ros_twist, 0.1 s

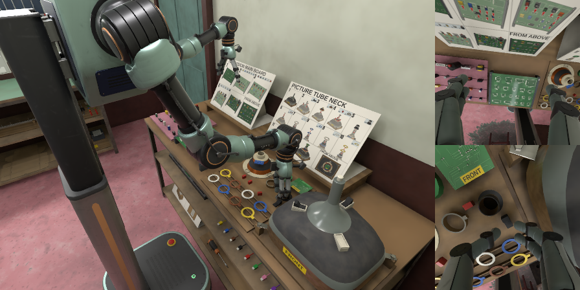R 469 -308 67, -13 -7 -99, -46 -88 12, 22, tips 0 -20 146, 12 19 147, -12 19 147. L 657 237 339, 0 0 -100, 0 -100 0, 126, tips 0 75 145, 12 -74 147, -12 -74 147. Base. Camera -100 -751 760, 46 69 -56, 81 -58 -4

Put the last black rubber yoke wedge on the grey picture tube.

right_twist: {linear: {x: 0.003, y: -0.006, z: -0.006}, angular: {x: 0.00, y: 0.00, z: 0.00}}
right_gripper: {position: 0.022}
right_thumb: {thumb_x: 0.000, thumb_y: 0.000, thumb_z: 0.000}
right_index: {index_x: 0.000, index_y: 0.000, index_z: 0.000}
right_middle: {middle_x: 0.000, middle_y: 0.000, middle_z: 0.000}
left_twist: {linear: {x: 0.000, y: 0.000, z: 0.000}, angular: {x: 0.00, y: 0.00, z: 0.00}}
left_gripper: {position: 0.126}
left_thumb: {thumb_x: 0.000, thumb_y: 0.000, thumb_z: 0.000}
left_index: {index_x: 0.000, index_y: 0.000, index_z: 0.000}
left_middle: {middle_x: 0.000, middle_y: 0.000, middle_z: 0.000}
cmd_vel: {linear: {x: 0.000, y: 0.000}, angular: {z: 0.00}}
